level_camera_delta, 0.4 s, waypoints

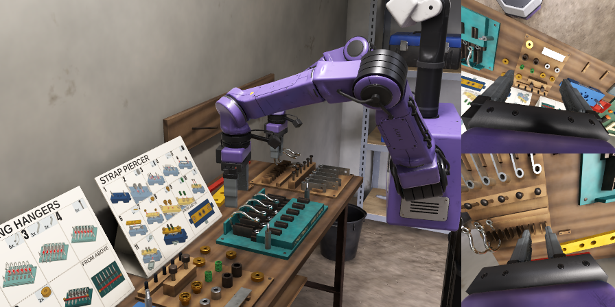R 162 641 1876, 0 100 0, -45 0 -89, 30. L 7 498 1166, 0 100 0, -26 0 -96, 94. Base. Camera 759, -1 32 95, 100 2 0

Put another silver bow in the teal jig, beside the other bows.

R537507645501500500500 L500500500 B500500500
